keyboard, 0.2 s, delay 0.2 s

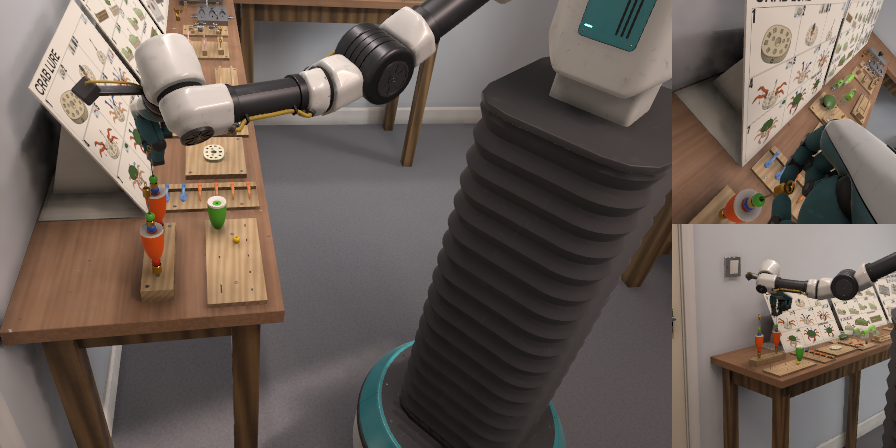R -243 507 764, 0 100 0, -46 0 89, 2, tips 17 34 107, 19 57 108, 7 44 64, -10 42 57, -22 42 52. Base. Camera 691, 6 62 78, 100 -10 0

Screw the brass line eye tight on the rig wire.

> f1 q19 z10 thumb 0 1 -1 index -1 4 -1 middle 0 0 6 ring 0 -1 4 little 0 -1 2
